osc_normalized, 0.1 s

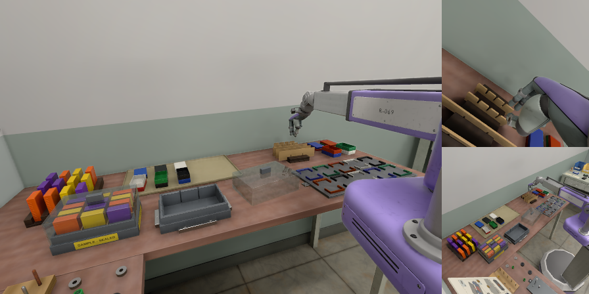R 866 72 111, 0 0 -100, 98 21 0, 13, tips 15 34 121, 24 61 122, 6 61 123, -9 31 79, -18 32 71. Base. Camera -260 455 441, 95 2 -33, 1 -100 -5

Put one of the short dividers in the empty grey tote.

[0.001, 0.002, -0.001, 0.000, 0.000, 0.000, 0.72, 0.000, 0.000, 0.000, 0.000, 0.000, 0.000, 0.000, 0.000, 0.000, 0.000, 0.000, 0.000, 0.000, 0.000, 0.000, 0.047, 0.070, 0.000]
